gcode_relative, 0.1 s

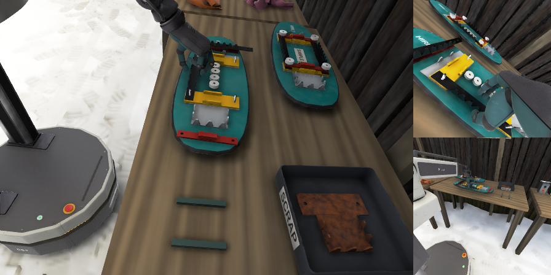R 668 -11 916, 0 1 -100, 100 0 0, 34, tips 15 23 122, 24 72 123, 6 72 123, -9 31 78, -18 32 70. Base. Camera 703 -666 1338, 3 68 -73, 99 7 10

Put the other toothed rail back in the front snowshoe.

G91 G1 X3.1 Y8.7 Z11.1 A0.1 B0.2 C-4.5 S34.8
